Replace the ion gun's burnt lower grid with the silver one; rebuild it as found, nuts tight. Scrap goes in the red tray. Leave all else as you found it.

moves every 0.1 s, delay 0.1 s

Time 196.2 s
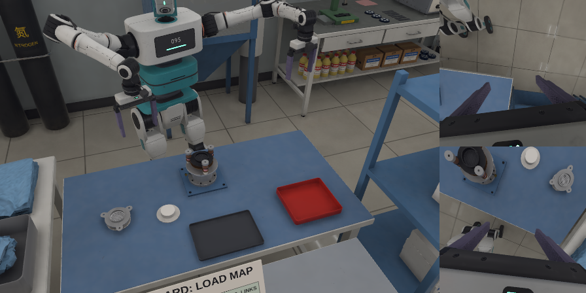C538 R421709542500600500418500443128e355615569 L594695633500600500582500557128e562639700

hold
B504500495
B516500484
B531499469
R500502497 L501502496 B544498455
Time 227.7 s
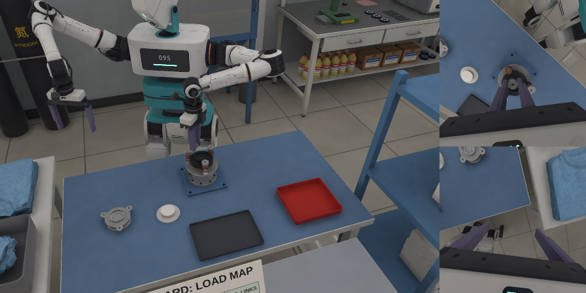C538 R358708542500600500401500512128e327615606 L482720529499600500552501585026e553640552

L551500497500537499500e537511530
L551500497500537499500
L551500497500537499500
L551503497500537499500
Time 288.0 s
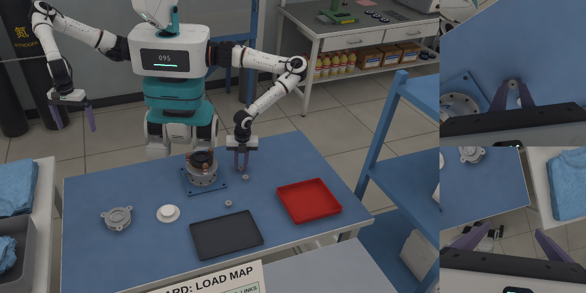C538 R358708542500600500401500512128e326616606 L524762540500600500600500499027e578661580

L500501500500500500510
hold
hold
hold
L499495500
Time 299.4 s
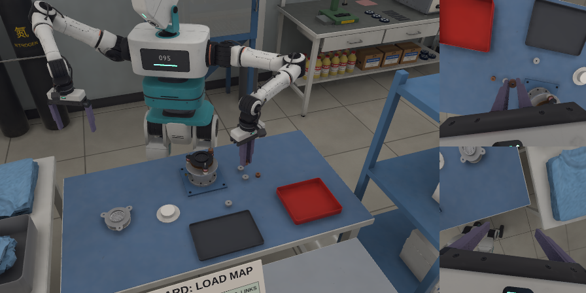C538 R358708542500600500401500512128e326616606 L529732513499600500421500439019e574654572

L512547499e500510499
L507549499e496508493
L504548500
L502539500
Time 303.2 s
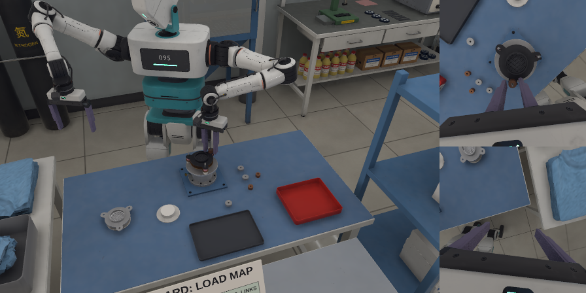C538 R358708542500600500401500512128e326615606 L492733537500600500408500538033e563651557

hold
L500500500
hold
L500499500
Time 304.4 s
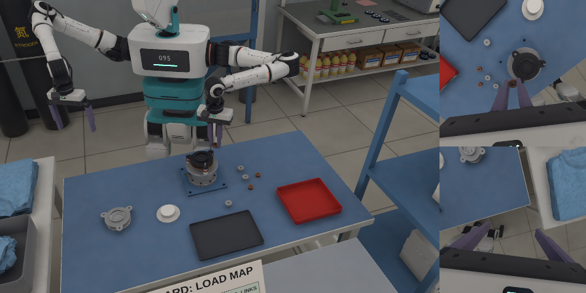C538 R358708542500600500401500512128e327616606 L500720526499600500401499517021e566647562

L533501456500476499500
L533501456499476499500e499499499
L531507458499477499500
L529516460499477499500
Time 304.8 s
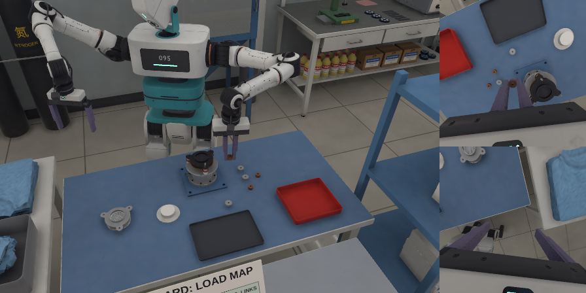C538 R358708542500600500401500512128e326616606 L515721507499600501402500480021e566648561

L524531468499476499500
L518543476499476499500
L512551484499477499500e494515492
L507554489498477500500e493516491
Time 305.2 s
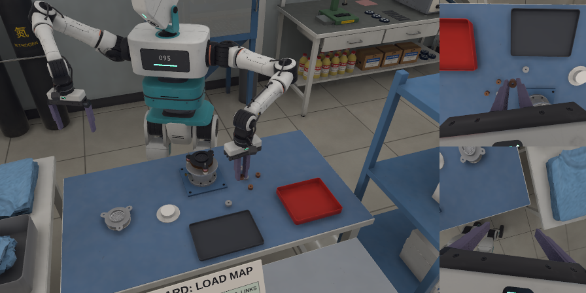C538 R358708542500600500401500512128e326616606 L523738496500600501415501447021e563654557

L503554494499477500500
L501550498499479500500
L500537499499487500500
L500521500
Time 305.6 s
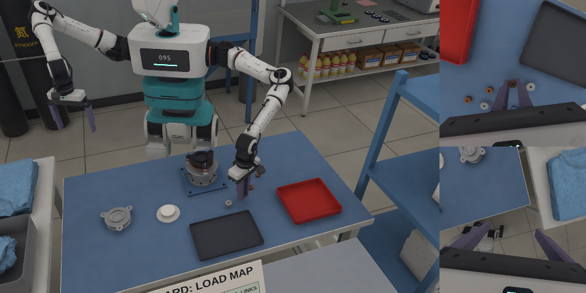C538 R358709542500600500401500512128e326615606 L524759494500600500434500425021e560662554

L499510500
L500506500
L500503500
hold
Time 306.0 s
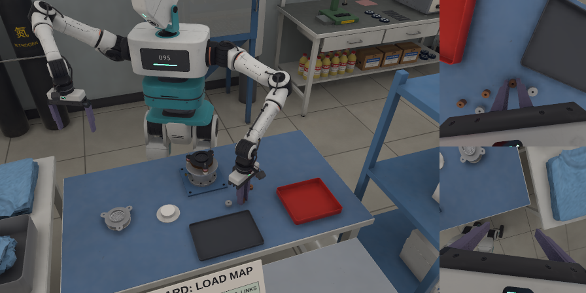C538 R358708542500600500401500512128e326615606 L524762494500600500435500424021e559663553

hold
L499501500500500500540
L500501500500500500540
L500501500500500500540
L500501500500500500540
L500500500500500500521
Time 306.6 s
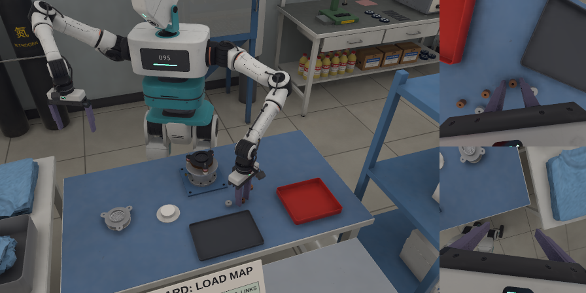C538 R358709542500600500401500512128e326615606 L524762494500600500435500424059e559663553

hold
hold
hold
L500496500
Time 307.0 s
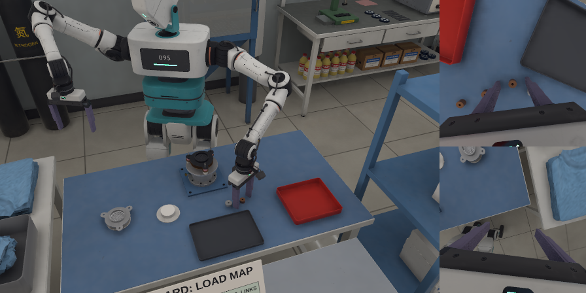C538 R358708542500600500401500512128e326615606 L524762494500600500435500424069e559663553

L500488500
L500474500500498500500e505486503
L499460501500494500500
L496451503500491500500
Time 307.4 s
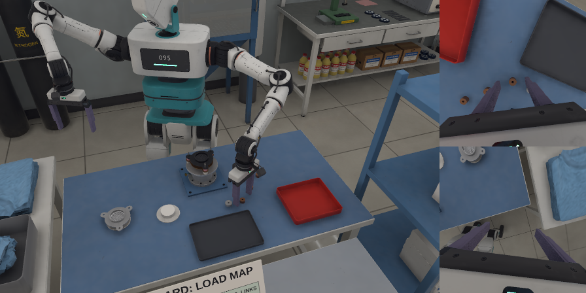C538 R358709542500600500401500512128e327616606 L524754494500600499436499423069e561658555

L494449505501490500500
L489451509501491500500
L483455514501491500500e502482504
L475464520501490500500e500481503
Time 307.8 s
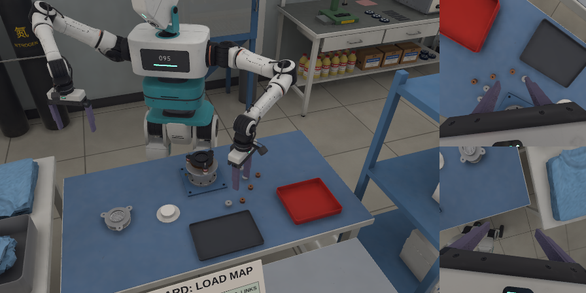C538 R358708542500600500401500512128e327616606 L520732497500600499448499414069e564651558

L468476526500490500500
L462487530501491500500
L460495531501491500500
L459500532501491500500
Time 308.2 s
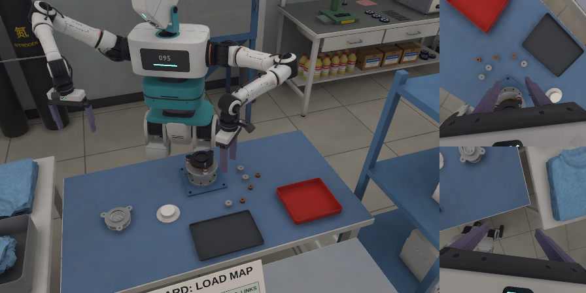C538 R358708542500600500401500512128e327616606 L505722509500600500461500408069e562646557

L459501532500491500500
L461505530500490501500e483493487
L464513528501490501500
L474520521501493501500
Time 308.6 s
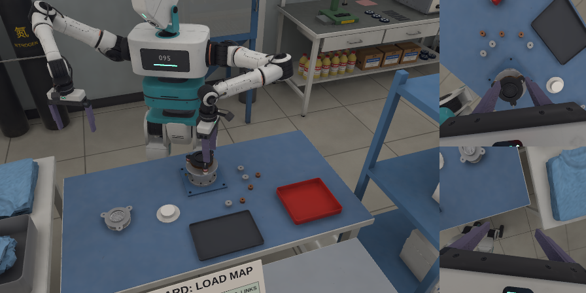C538 R358708542500600500401500512128e327615606 L488724523500600499475499403069e555644551

L489523509
L498519501
L500511500
hold
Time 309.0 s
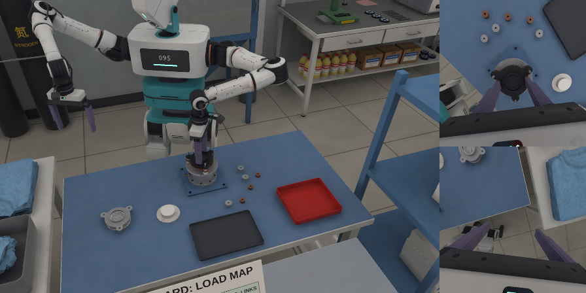C538 R358708542500600500401500512128e327616606 L483733527500600500479500402069e553648549

hold
L501500499500499500460
L501500499500499500460
L500500500500500500460
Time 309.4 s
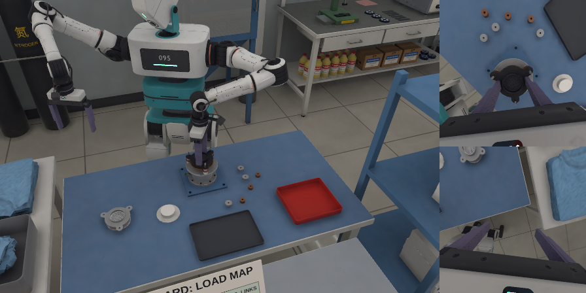C538 R358708542500600500401500512128e326616606 L483733526500600500480500402069e553648549

hold
hold
L500500500500500500490
L500499500500500500490
L500491500500500500490
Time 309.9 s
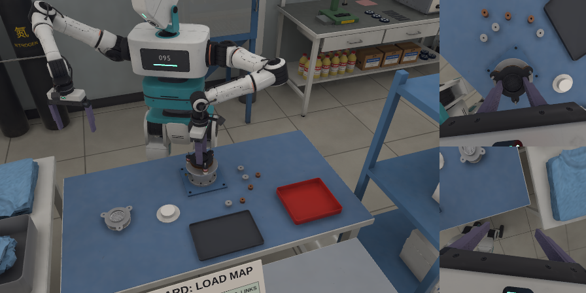C538 R358708542500600500401500512128e326616606 L483733527500600500480500402056e553648549

L500482500
L500477500
L497476500
L483479497
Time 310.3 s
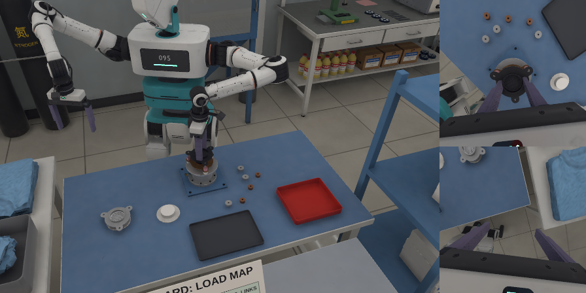C538 R358708542500600500401500512128e326616606 L483725527500600500480500402056e553644550

L466484495e469487483
L454491493e457489478
L448497492e452495478
L447500493e451498481
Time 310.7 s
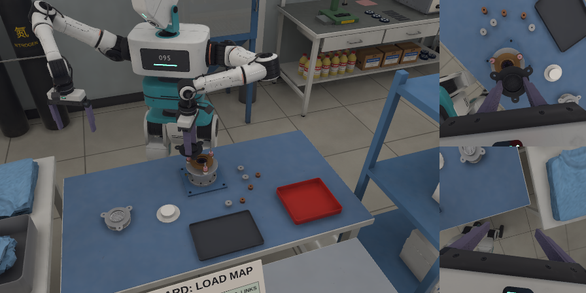C538 R358709542500600500401500512128e327615606 L467719524501600500480501402056e536640541

L448501493e451500485
L450508493e452505488
L454517493
L464531494
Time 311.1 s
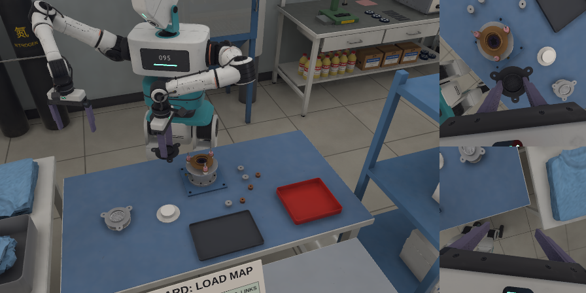C538 R358709542500600500401500512128e327615606 L444721521501600501480501402056e514642536

L475543496
L485550497e480527496
L491553498e487526498
Re500501499 L496553499e489528499
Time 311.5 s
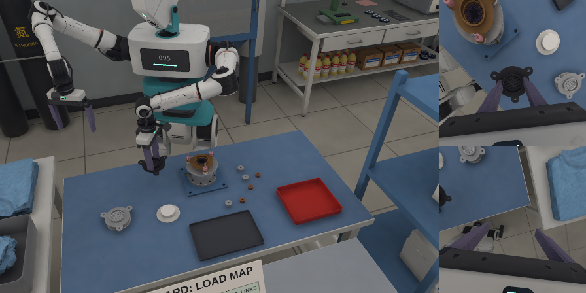C538 R358708542500600500401500512128e327616606 L434741519500600500480501402056e504654534

L499549499e491528500
L500535499
L500521500
L500511500
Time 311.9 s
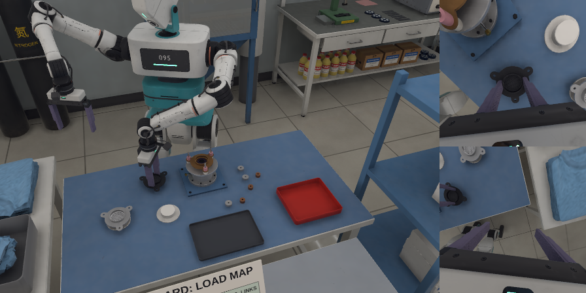C538 R358708542500600500401500512128e326616606 L433759519500600500480500402056e501663534

L501506500
L500502500
hold
hold
L500501500500500500511
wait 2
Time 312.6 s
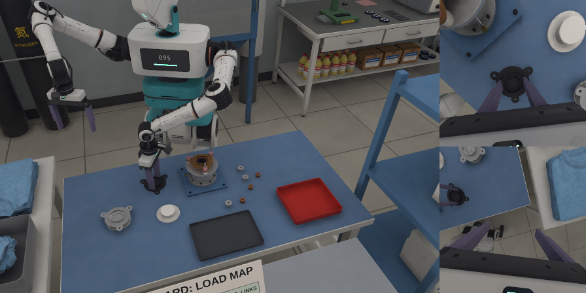C538 R358708542500600500401500512128e326616606 L433761519500600500480500402056e501664534

hold
hold
hold
L500497500
L500491500
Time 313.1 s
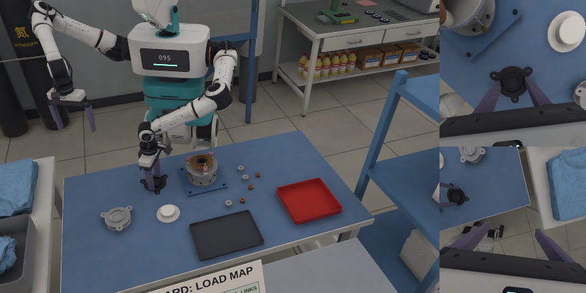C538 R358709542500600500401500512128e326616606 L433761519500600500480500402067e501664534

L501478500
Re500500501 L502463500e507477499
L504454501e510470500
L506451502
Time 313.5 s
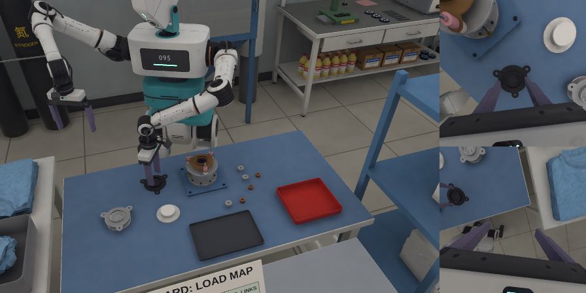C538 R358709542500600500401500512128e326616606 L434749519500600500480500402067e504655534

L512452504
L518455505
L527462507
L536472510e536481507
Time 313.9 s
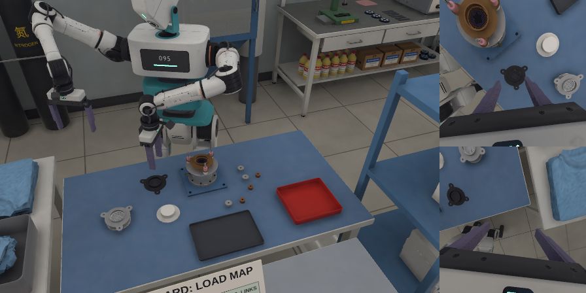C538 R358708542500600500401500512128e327616606 L440729521499600499480499402067e515645535

L543484512e542485510
L547494513
L546504512
L542514511
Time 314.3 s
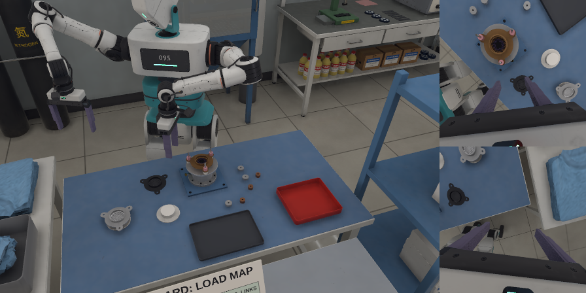C538 R358709542500600500401500512128e326616606 L459722526499600499480499402067e535641541

L530525508
L513534504e506514500
L503531501
L500516500
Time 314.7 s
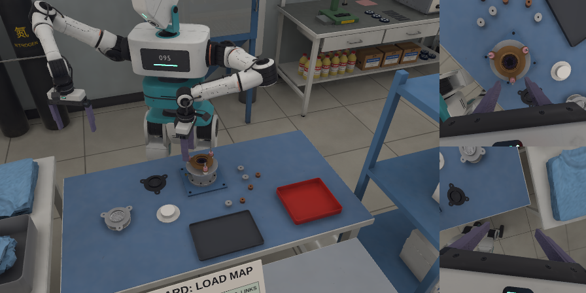C538 R358708542500600500401500512128e326616606 L470734529500600500480500402067e541647542

L500505500
hold
hold
hold
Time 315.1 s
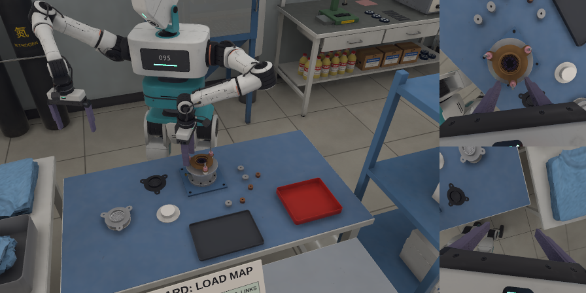C538 R358709542500600500401500512128e326616606 L470737529500600500480500402067e541648542

L499499500500500500460
L500499500500500500460
L500500499500500500460
L500500500500500500460
L500500500500500500460
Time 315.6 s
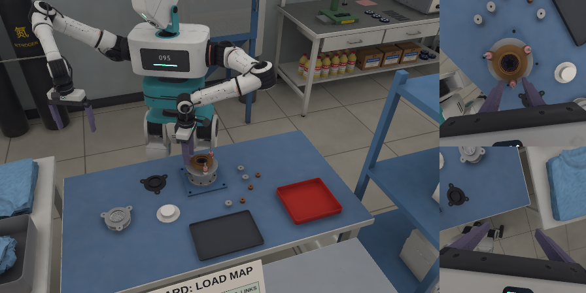C538 R358708542500600500401500512128e326616606 L470737529500600500480500402031e541648542

L500500500500500500473
hold
hold
hold
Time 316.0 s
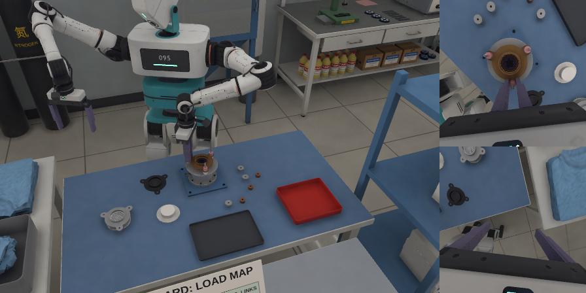C538 R358708542500600500401500512128e326616606 L470737529500600500480500402014e541648542

hold
L500494500
L500482500
L500473500
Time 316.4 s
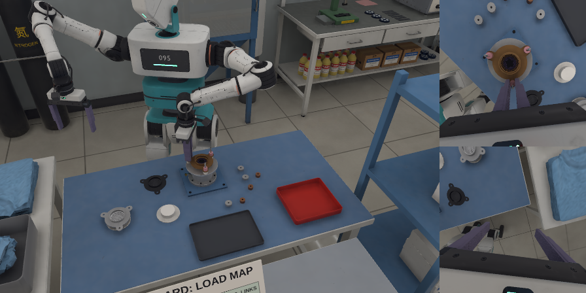C538 R358709542500600500401500512128e326616606 L470733529500600500480500402014e541646543

L500470500
L509472502
L525478506e523490516
L539487510e535495524
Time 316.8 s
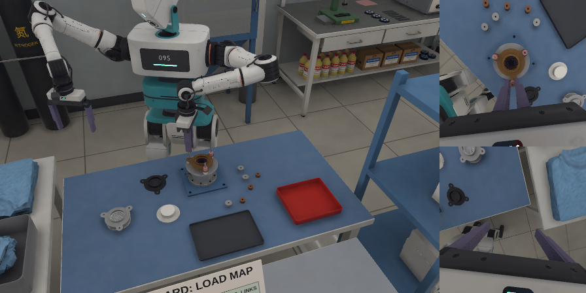C538 R357709542500600500401500512128e326616606 L475721530500600500480500402014e547641547

L547495512e541503530
L550499512e543508535
L551501512e541511539
L551501512
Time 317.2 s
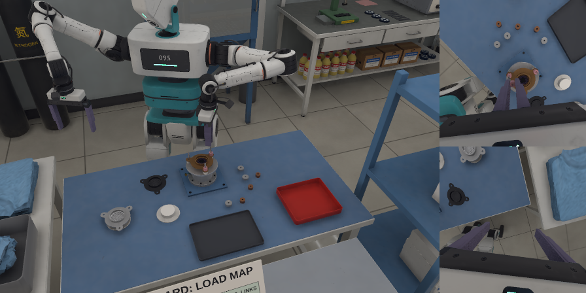C538 R358708542500600500401500512128e326615606 L496720536499600500480500402014e567644563

L551500512
L551500512
L551500512
L551500512
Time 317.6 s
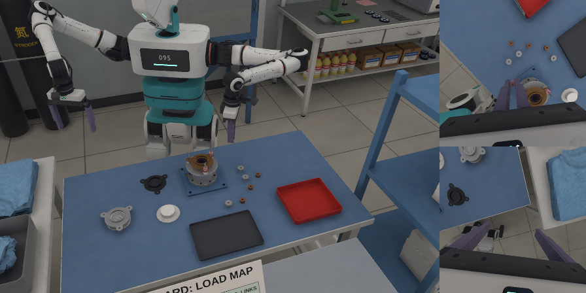C538 R358709542500600500401500512128e326616606 L519720541499600500480499402014e580653585

L551500512
L550505511
L547514511
L540527509e501519536
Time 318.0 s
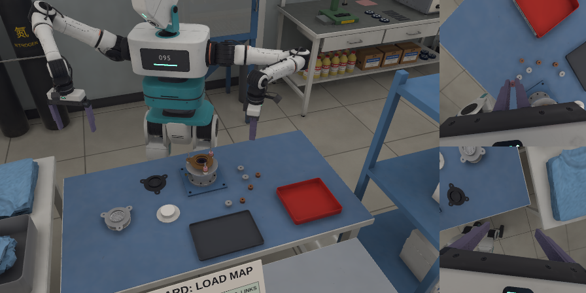C538 R358708542500600500401500512128e326616606 L540723547499600500480500402014e585663607

L531538506e499515526
L521545504
L514549504
L509550502
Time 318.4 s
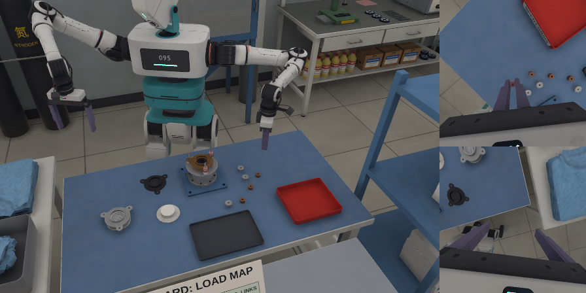C538 R358708542500600500401500512128e326616606 L551742549500600501480501402014e585666615

L504550500
L502541500e501490484
L501526500
L500514500
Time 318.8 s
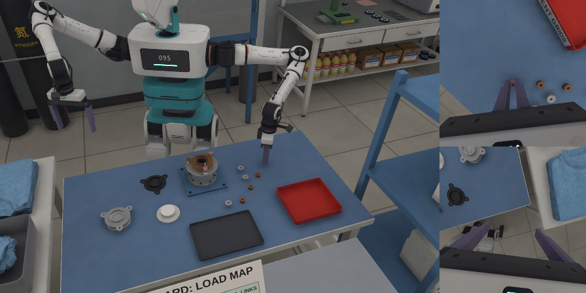C538 R358708542500600500401500512128e326615606 L552760549500600500480500402014e585663610

L499508500
L499505500
hold
hold
hold
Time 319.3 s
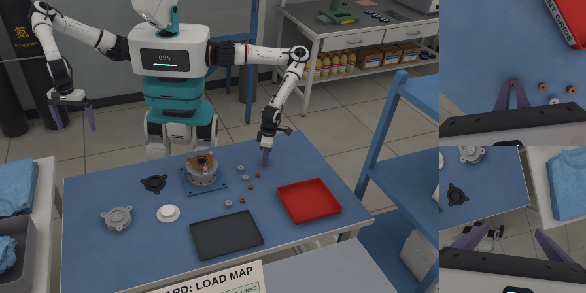C538 R358709542500600500401500512128e326615606 L552762549500600500480500402014e585663609

L500502500500500500513
hold
hold
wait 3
L500496500
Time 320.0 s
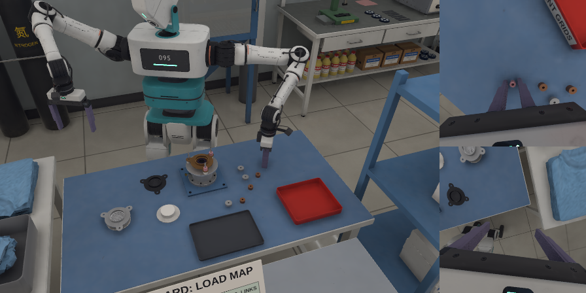C538 R358709542500600500401500512128e326616606 L552762549500600500480500402027e585663609

L500488500
L500475499500502500500
L499461499500506500500
L496452498500509500500
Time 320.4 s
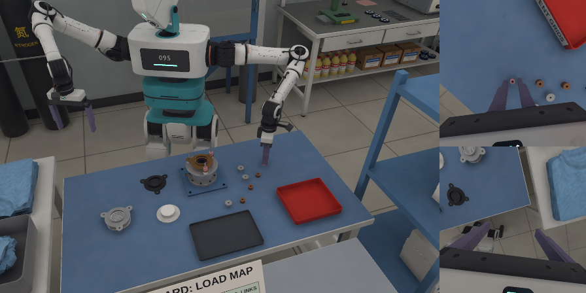C538 R358708542500600500401500512128e326616606 L552751549500600500476500403027e585663613

L493450497500510500500
L488452494500511500500
L482455490501511500500
L474462485501511500500
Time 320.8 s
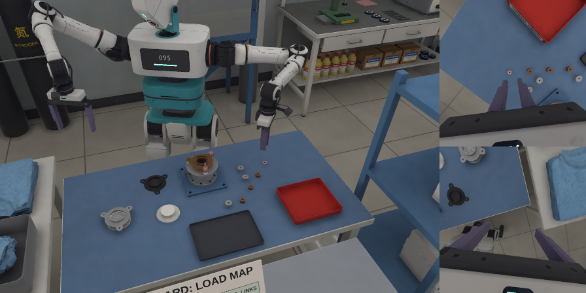C538 R358708542500600500401500512128e326615606 L547730546500600499461499408027e585662611

L465473481501510500500
L458485478501510500500
L455495476500510500500
L455499475500510500500e483484447
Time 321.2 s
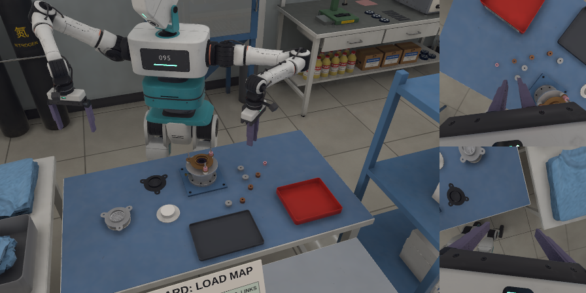C538 R358708542500600500401500512128e327615606 L529722537501600500447500415027e582657590

L455500475500511501500e479484449
L456500475499510501500e475485453
L455501476499510501500e473489456
L455499475499510500500
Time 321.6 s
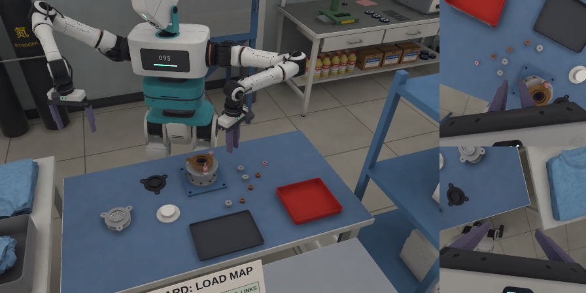C538 R358709542500600500401500512128e327616606 L509722526500600500434500425027e571651568

L455500475500510501500
L457505477500510501500
L461513478499511501500
L472524484499508500500
